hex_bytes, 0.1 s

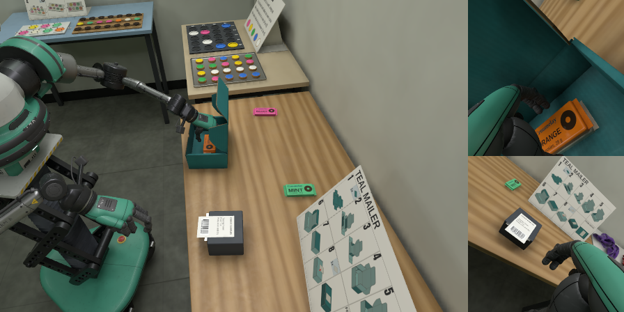R -292 692 446, 4 100 0, 100 -4 3, 70, tips 15 4 124, 24 89 125, 6 89 125, -10 40 66, -21 39 59. L -126 855 972, 1 98 18, -100 1 0, 70, tips 15 -4 124, 24 -89 125, 6 -89 125, -10 -40 66, -21 -39 60. Base. Camera 1706, -2 70 71, 100 3 0

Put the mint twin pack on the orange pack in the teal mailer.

8008008008008008004648008008008008008008008008008008008008008008007F380C78B8258A57FA44F800800800800800800800800800800800800800800800800800800
